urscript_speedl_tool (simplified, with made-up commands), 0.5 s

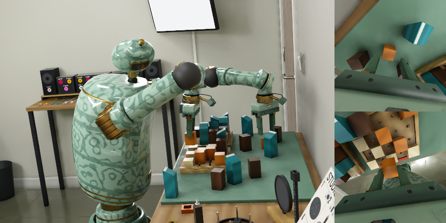R 42 497 1744, -12 99 2, -26 -1 -96, 37. L 357 544 1824, 0 100 0, -86 0 -51, 54. Base. Camera 638, -2 23 97, 99 10 0

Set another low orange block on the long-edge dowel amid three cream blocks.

right: speedl(in_tool([-0.008, -0.050, 0.045, -0.02, 0.01, -0.17]), a=5)
right: rq_move(192)
left: speedl(in_tool([-0.003, -0.009, 0.015, 0.00, -0.01, 0.04]), a=5)
left: rq_move(130)
set_base([0.000, 0.000, 0.000])
